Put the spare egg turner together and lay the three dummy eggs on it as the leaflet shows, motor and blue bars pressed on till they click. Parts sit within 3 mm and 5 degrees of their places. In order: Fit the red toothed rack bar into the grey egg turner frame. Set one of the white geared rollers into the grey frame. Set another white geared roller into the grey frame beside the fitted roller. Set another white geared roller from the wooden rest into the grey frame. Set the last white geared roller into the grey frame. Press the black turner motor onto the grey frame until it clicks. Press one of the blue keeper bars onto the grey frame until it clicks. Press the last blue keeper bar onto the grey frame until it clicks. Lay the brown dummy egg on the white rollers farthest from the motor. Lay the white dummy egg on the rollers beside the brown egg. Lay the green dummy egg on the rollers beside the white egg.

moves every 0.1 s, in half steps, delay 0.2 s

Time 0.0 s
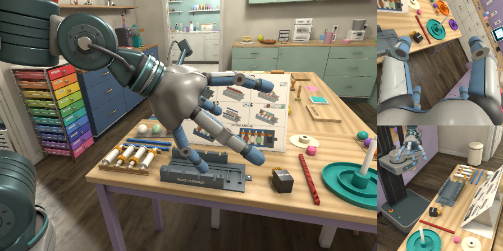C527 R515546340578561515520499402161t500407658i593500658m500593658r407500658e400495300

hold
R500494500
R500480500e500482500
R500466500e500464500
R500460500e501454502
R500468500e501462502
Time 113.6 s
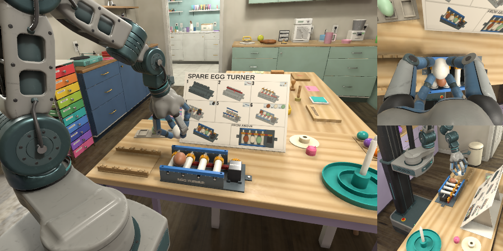C527 R486586416520595524555509417043t500470657i532500658m500532658r470500657e433485356

R535542460485502515500e554520524
R517534479
R506522493m501486495
R502512499m501486495
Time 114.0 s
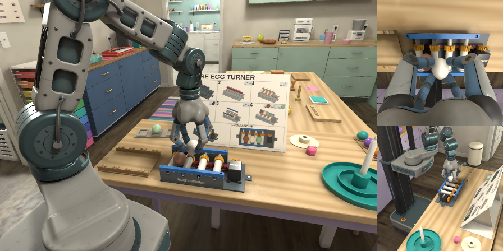C527 R497593403500600501552501415043t500470657i532500658m500532658r470500657e449489365

R500504500m501486495
Rm501486495
Rm501486495
Rm501486495
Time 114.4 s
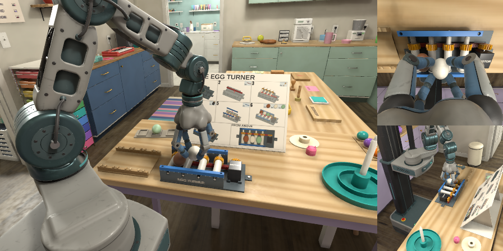C527 R498596402500600500552500415043t500470657i532500658m500532658r470500657e451490366

Rm502485495
Rm502485495
Rm502486495
Rm502486495r512501496
Rt500509497m502486494
Rm502485494
Rm502486494
R500500500m502486494
R499508503494498501500m502486494
R499518503488496503500i486501495m502486495
R499524503490496502500i486501495m502486495
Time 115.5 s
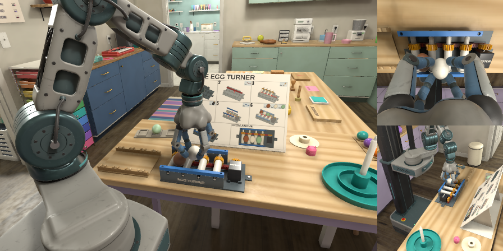C527 R498596402500600500552500415043t500470657i532500657m500532657r470500657e450490366

R501524502m502486495
R500520500m502486495
R500518500m502486495
R500514500m502486495
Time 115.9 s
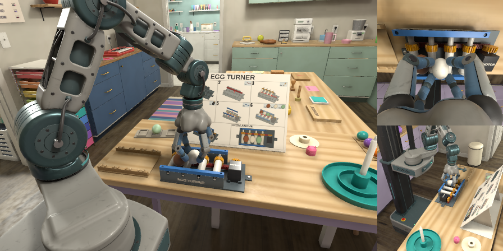C527 R498601402499600494554496416043t500470657i532500658m500532657r470500657e453492370

R500510500m502486495
Rm502486495
Rm502486495
Rm502486495
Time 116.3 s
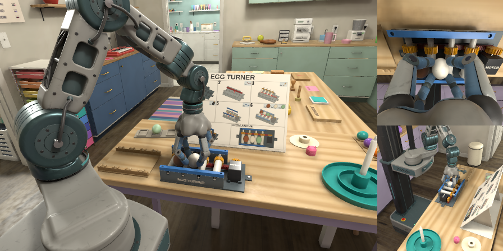C527 R498604402499600494554496416043t500470657i532500657m500532657r470500657e454493371

Rm502486495
Rm502486495
Rt500504499i493500498m501493498r506500498
Rt500500499i499500500m500499500r499500500
Rt500498500i502500500m500502500r498500500
Rt500496500i504500500m500504500r496500500
Rt500496500i504500500r496500500
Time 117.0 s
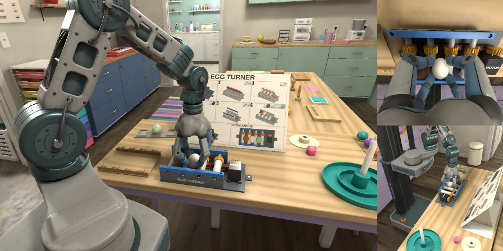C527 R498604402499600494554496416045t500469657i533500658m500533658r469500658e455493371

Rm500503500
Ri500500499m500501500
Rt500499500
R500496500i499500500
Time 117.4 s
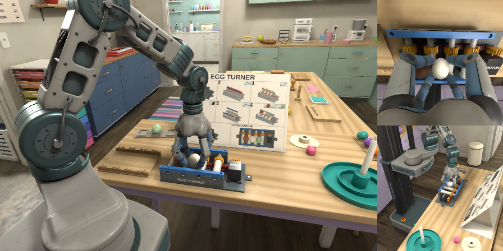C527 R498604402499600494554496416053t500465657i537500658m500537658r465500658e454493371

R500490500
R500476500
R500454500
R487442519507500495500
R467440549520498485500
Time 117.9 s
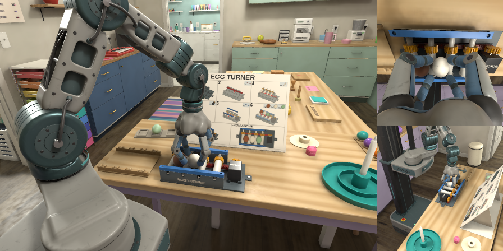C527 R498600402499600494554496416054t500464657i536500658m500537658r464500658e452491369

R447448574534496474500
R440460586546496466500
R436472592554494465500
R434486597556490469500
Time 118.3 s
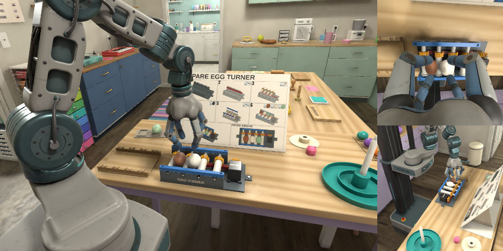C527 R492589412510599508555501416054t500464657i536500658m500537658r464500658e441487363

R431498601558486472500
R430508603558486477500
R431514605551486486500
R431524607538484496500e503534556
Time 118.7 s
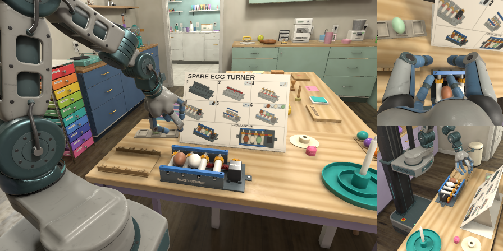C527 R479586433529584546562520424054t500464657i536500658m500537658r464500658e429486356

R435530605527484506500e509540564
R437534600516486512500e511540569
R449532584509490511500e509534564
R465526559504494509500e505526546
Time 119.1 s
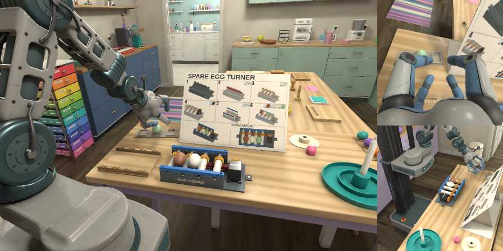C527 R464589456526566570570537439054t500464657i536500658m500537658r464500658e429492366

R480514533502496505500e502516525
Re502508510
hold
hold
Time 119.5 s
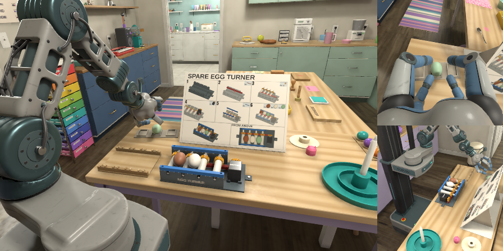C527 R455594470518565574571544444054t500464657i536500658m500537658r464500658e430498376

hold
hold
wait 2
R500500504490500502500t500498500i503500500m500502500r497500500
R502502510478500505500
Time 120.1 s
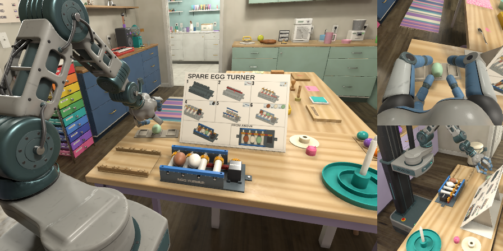C527 R455594470518564574571544445054t500464657i536500658m500537658r464500658e430498376

R504504518460500509500t500498500
R504508524445500513500
R505510526435500516500
R505514526430500515500
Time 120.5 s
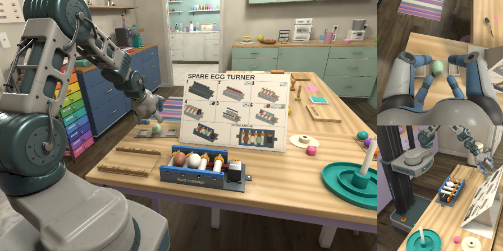C527 R456596472514579559569535437058t500462657i538500658m500538658r462500658e431498379

R504524524429498518500
R505536522433498517500
R506548513457500510500
R502554504483500505500
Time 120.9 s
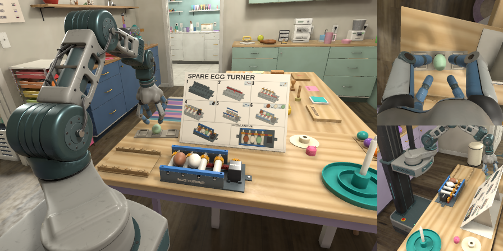C527 R456600476503599514567508426058t500462657i539500658m500539658r461500658e439506399

R497546497
R500536500
R501524502
R500512500
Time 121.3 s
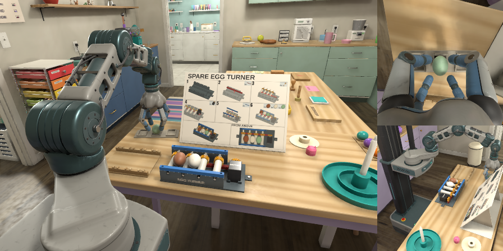C527 R456611477500600500567500425058t500462657i539500658m500539658r461500658e444519411

hold
hold
hold
Rt500512500i487500500m500487500r513500500
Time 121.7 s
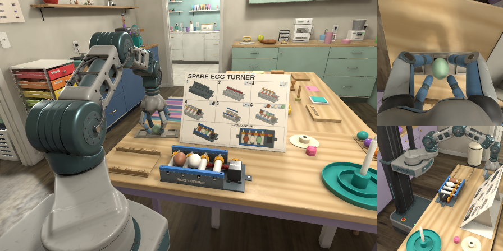C527 R456612477500600500566500425058t500462657i539500658m500539658r461500658e445519411

hold
Rt500509500i491500500m500491500r509500500
Rt500501498i496500497m500495497r504500497
Rt500504497i491500495m500490495r509500495
Rt500507496i488500494m500487493r512500494
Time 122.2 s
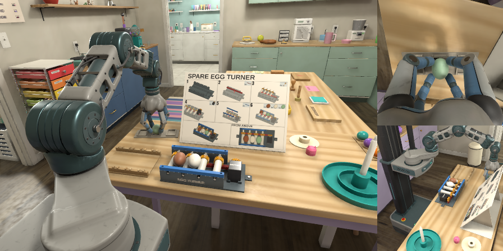C527 R456612477500600500566500425045t500469659i532500659m500532659r468500659e445519411

R500496500m500488495r511500495
R500492500
R500478500
R502460499t500506498
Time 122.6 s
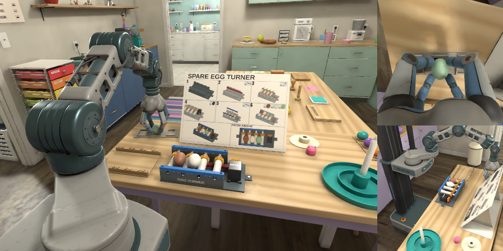C527 R456612477500600500567500425044t500469657i531500657m500531657r469500657e445519411

R509438490502500499500
R518420472507502497500e489446455
R531420451517502495500e480426419
R542434431533502490500
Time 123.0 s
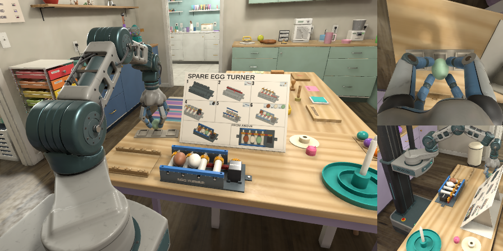C527 R457604476500600501567501425044t500469657i531500657m500531657r469500657e444515409

R550450421543504483500
R553458413546506480500
R554468410544506476500
R559476406544508470500
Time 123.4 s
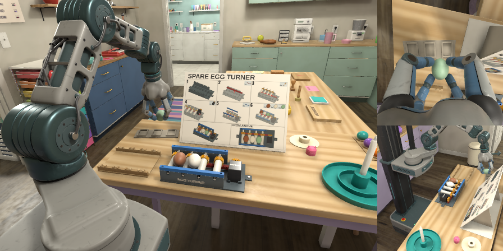C527 R466590464507597523565513425044t500469657i531500657m500531657r469500657e439498387

R563482400535512469500
R567484394522514475500
R573486393499516487500
R578490395469516505500
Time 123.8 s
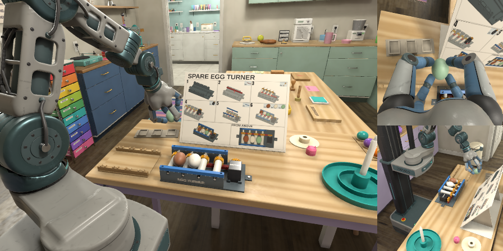C527 R478584445528582551565523427044t500469657i531500657m500531657r469500657e432487362

R579500397451512522500
R579514402445510533500
R574526406448508540500
R568534415453504547500
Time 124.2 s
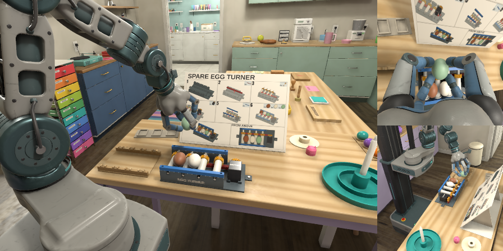C527 R496583419529591530556510418044t500469657i531500657m500531657r469500657e436485357

R555540432465502540500
R542548451480502524500
R521544469
R508530488
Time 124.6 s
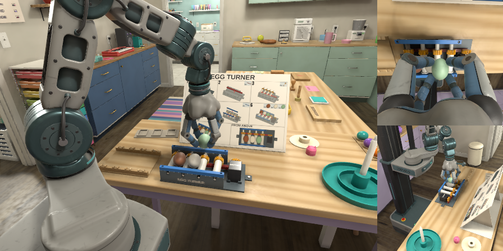C527 R508589403504600504553501415044t500469657i531500657m500531657r469500657e452488366

R501516497
Re499510503
R500502500
hold
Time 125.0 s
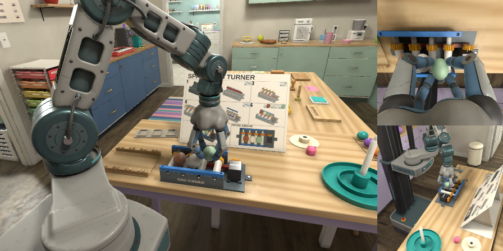C527 R510596399500600500552500415044t500469657i531500657m500531657r469500657e459490368

hold
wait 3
R500508500
R499518498500498500500
R499524498
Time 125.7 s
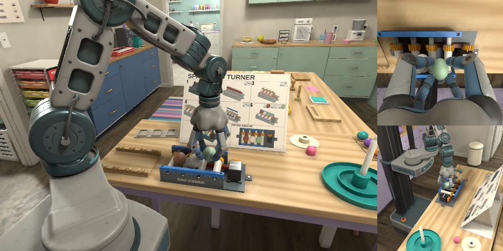C527 R510596399500600500552500415044t500469657i531500657m500531657r469500657e459491368

R500524500
R500520500
R500516500i489499496r510499497
R500512500
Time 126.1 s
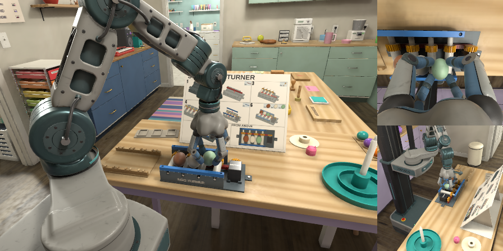C527 R510601399500600500553500415044t500469657i531500657m500531657r469500657e461492369

R500510500
hold
hold
hold
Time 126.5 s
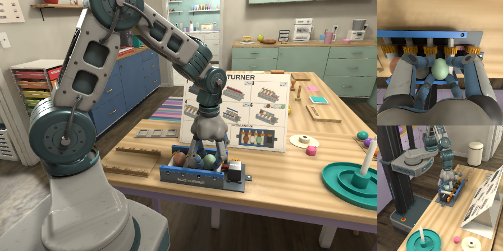C527 R510604399500600500553500415044t500469657i531500657m500531657r469500657e462493370

R500500500t500503499i494500498m500494498r505500498
Rt500499500i501500500m500499500r500500499
Rt500498500i502500500m500502500r498500500
Rt500497500i503500500m500503500r497500500
hold
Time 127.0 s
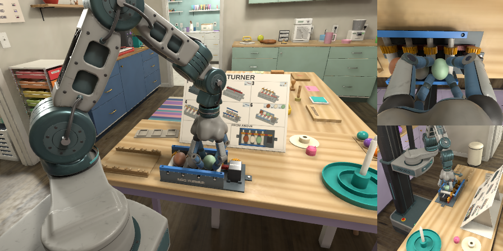C527 R510604399500600500553500415046t500467657i533500657m500532658r467500657e462493370

Rt500499500
R500496500i501500500m500502500
R500490500t500499500m500501500r499500500
R500476500
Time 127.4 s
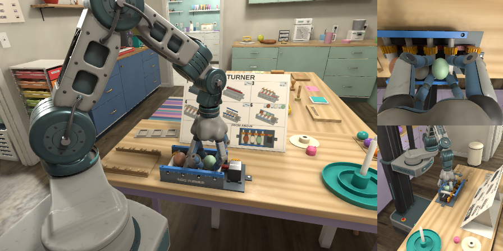C527 R510604399500600500553500415051t500465657i535500657m500535658r465500657e462493370

R500454500
R488432497504500498500
R468416492506500493500
R444412487510500487500
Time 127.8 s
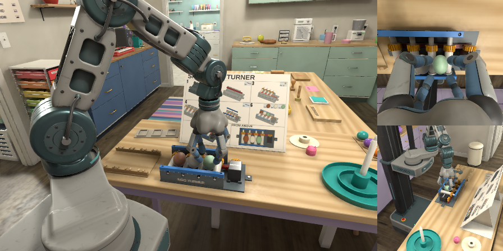C527 R509595399501600502553501415052t500464657i535500657m500536658r464500657e457489367

R426416487514500483500
R417424484514500483500
R416432483512500484500
R427446484510500487500
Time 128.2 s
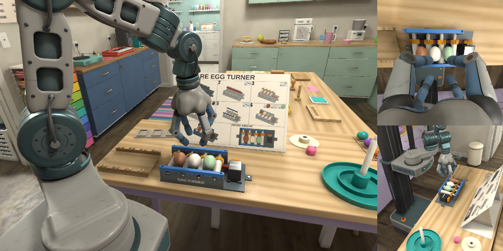C527 R497579397511599510553502415052t500464657i535500657m500536658r464500657e439484356

R448462490506500493500
R472478495
R489492500
hold
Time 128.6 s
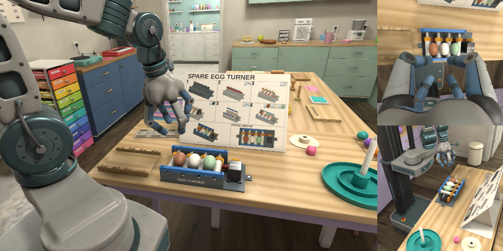C527 R484568394520597516554504416053t500464657i535500657m500536658r464500657e419482341

R500500500
hold
hold
hold
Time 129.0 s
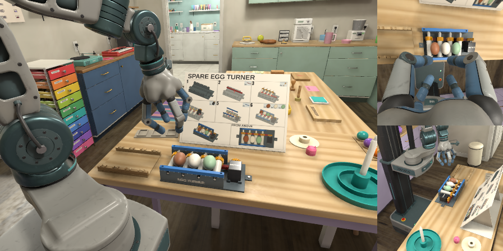C527 R483568394519597516554503416053t500464657i535500657m500536658r464500657e417483340

hold
hold
hold
hold
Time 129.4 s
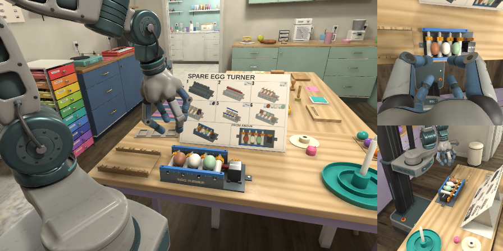C527 R483568394519597516553503416053t500464657i535500657m500536658r464500657e417483340

hold
hold
hold
hold
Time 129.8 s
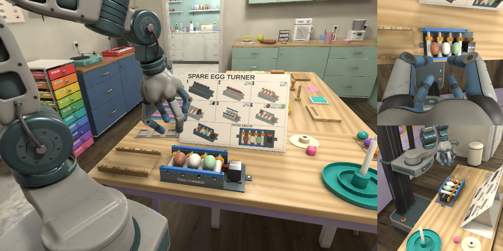C527 R483568394519597516553503416053t500464657i535500657m500536658r464500657e417483340

done
